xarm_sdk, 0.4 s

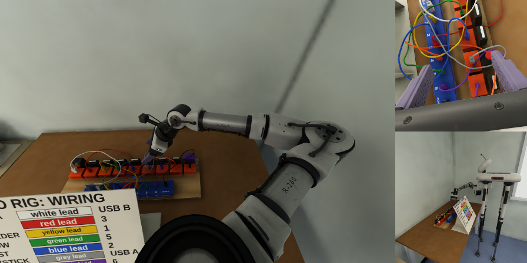R 611 178 1003, 1 63 -77, 100 0 1, 80. Base. Camera 250 -3 1482, 69 -3 -72, -4 -100 0
arm.set_servo_cartesian([610.5, 177.6, 1003.3, 179.6, -39.3, 90.1])
arm.set_gripper_position(621)
base.move(0.0, 0.0, 0.0)

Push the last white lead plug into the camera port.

arm.set_servo_cartesian([606.6, 78.3, 1007.4, 179.9, -39.1, 90.1])
base.move(-0.1, -0.1, 0.0)
